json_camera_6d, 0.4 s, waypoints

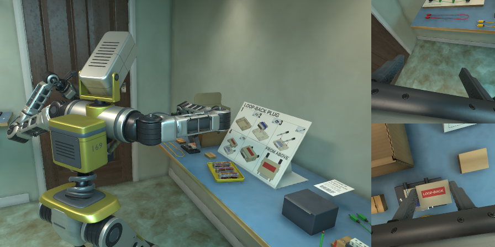R 49 109 1386, 27 87 41, 44 26 -86, 63. L -551 -132 1428, 45 40 80, 53 60 -60, 110. Camera 536, 3 -96 -28
{"right": {"position": [0.049, 0.109, 1.386], "rotation": [0.856, -0.411, 0.315, 0.443, 0.265, -0.857], "gripper": 0.063}, "left": {"position": [-0.551, -0.132, 1.428], "rotation": [0.718, -0.694, -0.056, 0.534, 0.600, -0.595], "gripper": 0.110}}

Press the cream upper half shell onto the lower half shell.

{"right": {"position": [0.049, 0.098, 1.423], "rotation": [0.856, -0.411, 0.314, 0.443, 0.269, -0.855], "gripper": 0.053}, "left": {"position": [-0.551, -0.133, 1.428], "rotation": [0.717, -0.695, -0.056, 0.534, 0.600, -0.595], "gripper": 0.110}}
